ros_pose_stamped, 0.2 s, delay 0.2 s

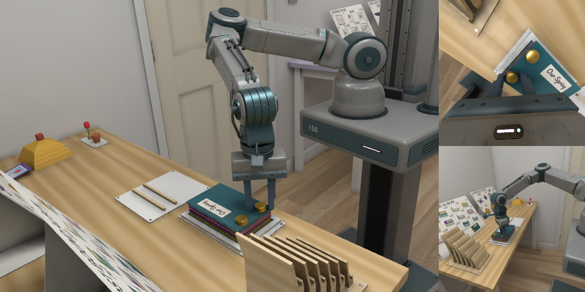R 523 111 64, 0 0 -100, 83 -56 0, 36. Base. Camera 939 646 515, -47 -78 -41, -83 55 -9
pose: {position: {x: 0.5230, y: 0.1108, z: 0.0635}, orientation: {x: 0.884, y: 0.467, z: 0.000, w: 0.001}}
gripper: {position: 0.0359}
base: {forward: 0.0000, left: 0.0000, turn_left: 0.000}

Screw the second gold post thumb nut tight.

pose: {position: {x: 0.5231, y: 0.1108, z: 0.0634}, orientation: {x: 0.884, y: 0.467, z: 0.000, w: 0.001}}
gripper: {position: 0.0000}
